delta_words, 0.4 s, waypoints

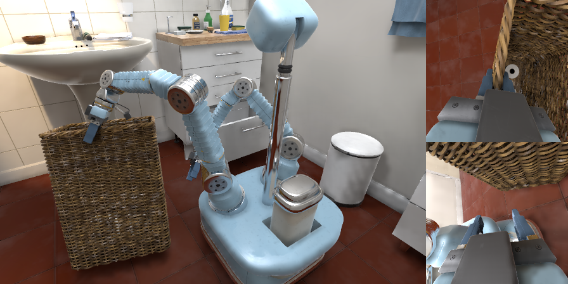R -111 704 905, -29 55 -78, -35 70 62, 66. L -457 408 756, -44 81 -38, -24 30 92, 21. Camera 1001, -1 49 87, 100 1 0

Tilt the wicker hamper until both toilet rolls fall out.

R right 2 down 2 near 2 tipnear 1 cw 2 tipright 2 L right 8 up 35 near 9 tipnear 4 tipleft 1 close 21
